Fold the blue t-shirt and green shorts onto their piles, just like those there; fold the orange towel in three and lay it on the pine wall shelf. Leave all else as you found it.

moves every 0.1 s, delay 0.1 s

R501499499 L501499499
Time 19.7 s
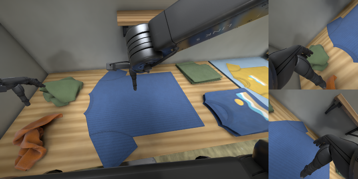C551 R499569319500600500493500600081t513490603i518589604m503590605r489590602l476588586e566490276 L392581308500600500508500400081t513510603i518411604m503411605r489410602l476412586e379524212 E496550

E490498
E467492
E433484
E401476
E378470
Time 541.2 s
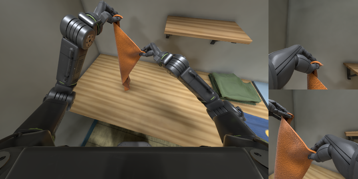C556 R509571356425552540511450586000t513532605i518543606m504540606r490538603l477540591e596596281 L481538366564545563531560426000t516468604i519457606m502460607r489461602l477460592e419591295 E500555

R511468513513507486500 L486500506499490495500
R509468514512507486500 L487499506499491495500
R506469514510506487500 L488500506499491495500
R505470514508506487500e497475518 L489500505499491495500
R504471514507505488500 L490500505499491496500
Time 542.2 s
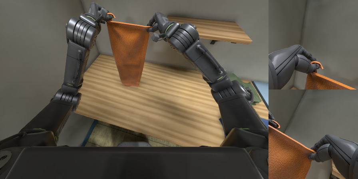C556 R517548369455561565500427568000t513532605i518543606m504540605r490538603l477540591e594578294 L471538373552539576556552435000t516467604i519457606m502460607r489461602l477460592e424594296 E500555

R502480510504503493500 L495500503500495497500
R502482509504503494500 L496500502500496497500
R502488506 L497500500
R501493502501501498500 L498500499500498499500
hold
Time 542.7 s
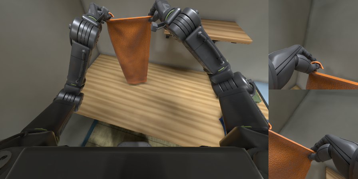C556 R518540374464561570496424564000t513532605i518543606m504540605r490538603l477540591e591571298 L469538374548537580562549439000t516468604i519457606m502460607r489461602l477460592e426594296 E500555

hold
hold
hold
hold
hold
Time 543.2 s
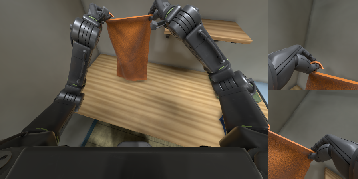C556 R518539375465562570495424564000t513532605i518543606m504540605r490538603l477540591e591571298 L469538375547537580563549440000t516468604i519457606m502460607r489461602l477460592e427594296 E500555

hold
hold
hold
hold
hold
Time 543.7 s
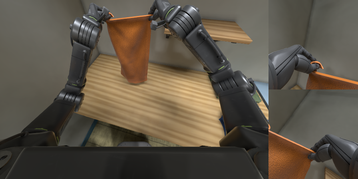C556 R518539375465562570495424564000t513532605i518543606m504540605r490538603l477540591e591571298 L469538375547537580563549440000t516468604i519457606m502460607r489461602l477460592e427594296 E500555

hold
hold
hold
hold
hold
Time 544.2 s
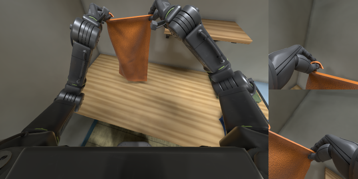C556 R518539375465562570495424564000t513532605i518543606m504540605r490538603l477540591e591571298 L469538375547537580563549440000t516468604i519457606m502460607r489461602l477460592e427594296 E500555

hold
hold
hold
hold
hold
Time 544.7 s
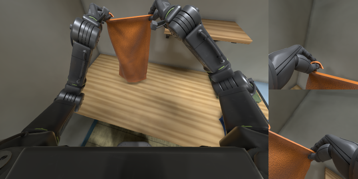C556 R518539375465562570495424564000t513533605i518543606m504540605r490538603l477540591e591571298 L469538375547537580563549440000t516468604i519457606m502460607r489461602l477460592e427594296 E500555

hold
hold
hold
hold
hold
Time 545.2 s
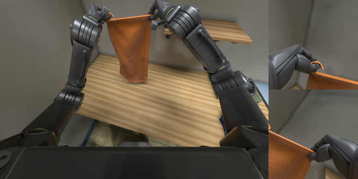C556 R518539375465562570495424564000t513533605i518543606m504540605r490538603l477540591e591571298 L469538375547537580563549440000t516468604i519457606m502460607r489461602l477460592e427594296 E500555

hold
hold
hold
hold
hold
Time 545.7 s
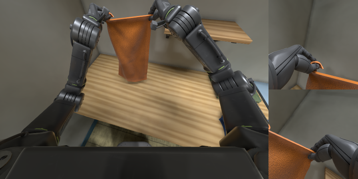C556 R518539375465562570495424564000t513533605i518543606m504540605r490538603l477540591e591571298 L469538375547537580563549440000t516468604i519457606m502460607r489461602l477460592e427594296 E500555

hold
hold
hold
hold
hold
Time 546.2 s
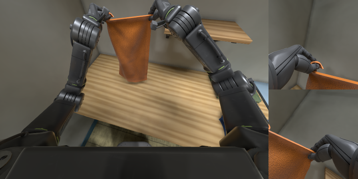C556 R518539375465562570495424564000t513533605i518543606m504540605r490538603l477540591e591571298 L469538375547537580563549440000t516468604i519457606m502460607r489461602l477460592e427594296 E500555

hold
hold
hold
hold
hold
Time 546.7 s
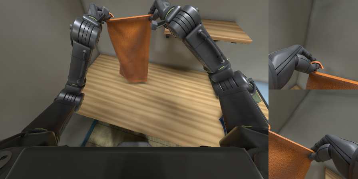C556 R518539375465562570495424564000t513533605i518543606m504540606r490538603l477540591e591571298 L469538375547537580563549440000t516468604i519457606m502460607r489461602l477460592e427594296 E500555

hold
hold
hold
hold
hold
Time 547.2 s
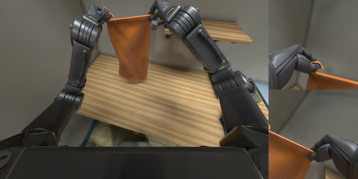C556 R518539375465562570495424564000t513533605i518543606m504540606r490538603l477540591e591571298 L469538375547537580563549440000t516468604i519457606m502460607r489461602l477460592e427594296 E500555

hold
R499500504501500500500 L497499504
R498500510 L496499511500500500500
R496500516501500500500 L494500517
R495500520501500500500 L493500520501499500500
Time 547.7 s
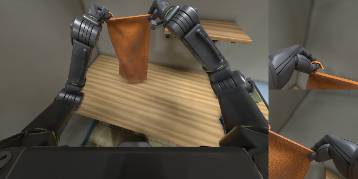C556 R517539377465561571495423564000t513533605i518543606m504540606r490538603l477540591e590571299 L468538377547537580563549440000t516468604i519457606m502460607r489461602l477460592e427594297 E500555

R494500523502500501500 L492500522
R493500524 L492500524501498499500
R493500526503501501500 L492500526501498499500
R493500527e483495509 L492500527502498499500
R493500528503500500500 L491500528
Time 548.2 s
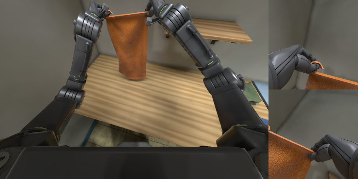C556 R514539387465559572496422562000t513533605i518543606m504540606r490538603l477540591e584571302 L466539387545536582565549442000t516468604i519457606m502460607r489461602l477460592e428592298 E500555

R493499529503500500500 L491500529502499500500e501488507
R492499530503500501500 L490500530501498500500
R492499530 L490500530502498499500
R492500529502501501500 L491500529
R493500528503501501500 L491500528502498499500
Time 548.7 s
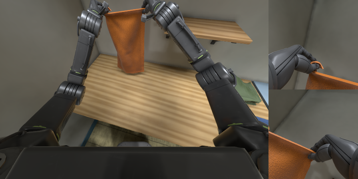C556 R511539400465557574496420560000t513533605i518543606m504540606r490538603l477540591e576568306 L462539400544534583567550445000t516468604i519457606m502460607r489461602l477460592e430587301 E500555

R493500527 L492500527
R493500526503500500500 L492499526501498500500
R494500525502500500500 L493500525501499500500
R494500523502500500500 L493499523501499499500
R495500520502500501500 L493500520501499499500
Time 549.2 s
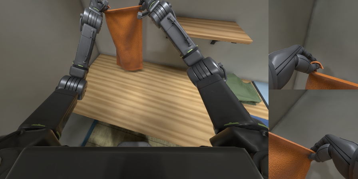C556 R508539412465555576497418557000t513533605i518543606m504540606r490538603l477540591e566564309 L459540412542532585568550447000t516468604i519457606m502460607r489461602l477460592e434582304 E500555

R496500517 L494500517
R498502510 L496501510501499500500
R499504504 L498503504501499500500
R501506499 L499506499
R501508497 L500508497
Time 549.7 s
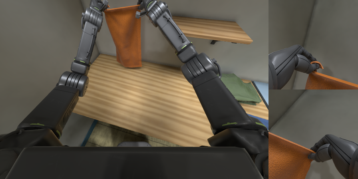C556 R506540418465553577497417556000t513533605i518543606m504540606r490538603l477540591e560561310 L457541418541531586569550448000t516468604i519457606m502460607r489461602l477460592e436578306 E500555

R501510495499500500500 L500510495500500499500
R501511494 L500510494
R501512493 L500511493e496507497
R501511492 L500511492
R500512490499500499500 L499511491499499500500
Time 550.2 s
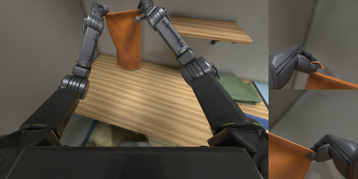C556 R506545417465554577497418557000t513533605i518543606m504540606r490538603l477540591e560565310 L457545417541531586570549449000t516468604i519457606m502460607r489461602l477460592e436582305 E500555

R500511488 L500511488e492509495
R500511484498500499500e511509497 L500512485498500500500
R501511481 L500512481498500500500
R501513476498500499500 L500513476497500500500
R501517472498500499500 L500515471497500500500
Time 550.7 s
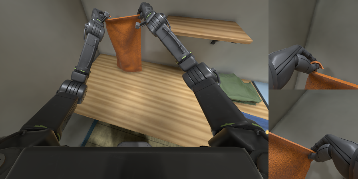C556 R506550411466556576497419558000t513533605i518543606m504540606r490538603l477540591e564570308 L457550411541532585571548448000t516468604i519457606m502460607r489461602l477460592e432587302 E500555

R500524465497500499500 L500523465497500500500
R500530461496500498500 L500530461496500500500
R500525469 L500525469
hold
hold
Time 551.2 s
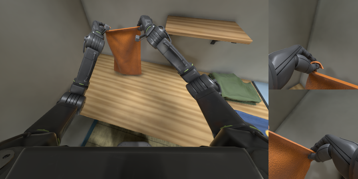C556 R506560399467559574495421561000t513533605i518543606m504540606r490538603l477540591e572581304 L457560399540536584571546446000t516468604i519457606m502460607r489461602l477460592e428598294 E500555

R500501498
hold
hold
hold
hold
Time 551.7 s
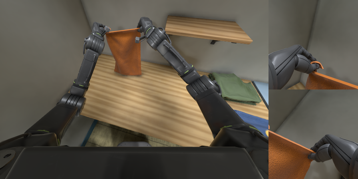C556 R506561398467560573495422562000t513533605i518543606m504540606r490538603l477540591e572582303 L457561398540537584571546446000t516468604i519457606m502460607r489461602l477460592e428599293 E500555

hold
hold
hold
hold
hold
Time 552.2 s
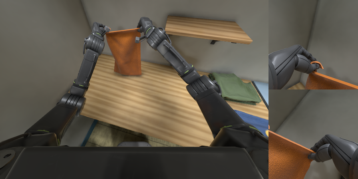C556 R506561398467560573495422562000t513533605i518543606m504540606r490538603l477540591e572582303 L457561398540537584571546446000t516468604i519457606m502460607r489461602l477460592e428599293 E500555

hold
R501499498
hold
hold
hold
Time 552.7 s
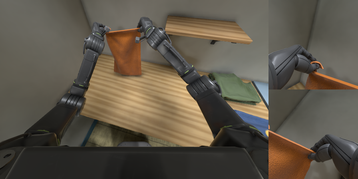C556 R506561398467560573495422562000t513533605i518543606m504540606r490538603l477540591e572582303 L457561398540537584571546446000t516468604i519457606m502460607r489461602l477460592e428599293 E500555

hold
hold
hold
hold
hold
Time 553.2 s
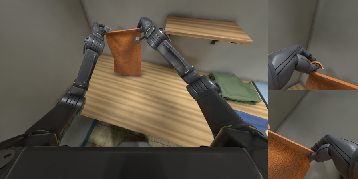C556 R506561398467560573495422562000t513533605i518543606m504540606r490538603l477540591e572582303 L457561398540537584571546446000t516468604i519457606m502460607r489461602l477460592e428599293 E500555

hold
hold
hold
hold
hold
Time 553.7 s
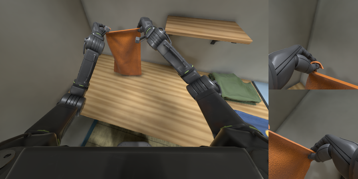C556 R506561398467560573495422562000t513533605i518543606m504540606r490538603l477540591e572582303 L457561398540537584571546446000t516468604i519457606m502460607r489461602l477460592e428599293 E500555

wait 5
R500504494 L499504493
R500509488499500500500 L499510488499501500500
R500515483 L499515483
R500516480498500499500 L500517481498500500500e492513486
R501519479 L500519479
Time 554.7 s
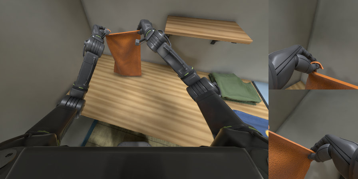C556 R506563395467560573495422562000t513533605i518543606m504540606r490538603l477540591e573584301 L457564395541537583570545445000t516468604i519457606m502460607r489461602l477460592e427602290 E500555

R501520478498499499500 L500520478498500500500
R501523476e511514488 L500522476
R500524475498500499500 L500523475498500500500
R500525474498500499500 L500525473498500500500
R500525473497500499500 L500526473498500499500
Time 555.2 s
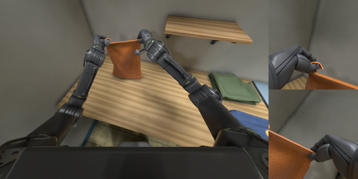C556 R506572386468562571494424564000t513533605i518543606m504540606r490538603l477540591e578591296 L457573386541539583571544445000t516468604i519457606m502460607r489461602l477460592e424608283 E500555

R500526472 L500527472498500499500
R500527471497500499500 L500527472498500500500e492515473
R500527471 L500527471497500500500
R500528471498500499500 L499527471
R500527472498500499500 L500527472497500500500
